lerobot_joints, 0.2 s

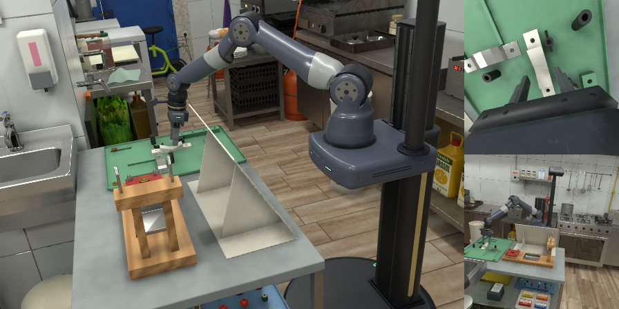R joints 42 68 50 10 53 -46, 563 -405 905, 21 0 -98, -2 -100 -1, 52. Torso joints 585. Base. Camera 722 1129 1556, -22 -87 -43, -96 28 -8
{"j1.pos": 41.7, "j2.pos": 67.6, "j3.pos": 50.1, "j4.pos": 10.3, "j5.pos": 53.3, "j6.pos": -45.8, "grip.pos": 48, "t1.pos": 585.3, "forward.pos": 0.0, "left.pos": 0.0, "turn_left.pos": 0.0}

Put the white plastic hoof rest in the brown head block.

{"j1.pos": 41.6, "j2.pos": 67.7, "j3.pos": 50.1, "j4.pos": 10.2, "j5.pos": 53.2, "j6.pos": -45.7, "grip.pos": 48, "t1.pos": 585.3, "forward.pos": 0.0, "left.pos": 0.0, "turn_left.pos": 0.0}
